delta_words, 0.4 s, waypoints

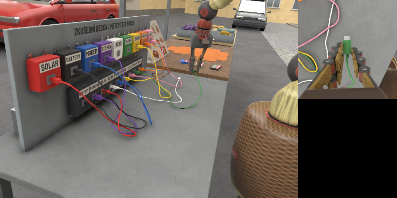R 251 300 1126, -1 97 23, 100 -1 6, 17. Base. Camera 435, 3 39 92, 100 -8 0

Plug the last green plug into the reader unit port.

R left 92 up 43 near 31 tipnear 1 ccw 26 close 4 B500500500
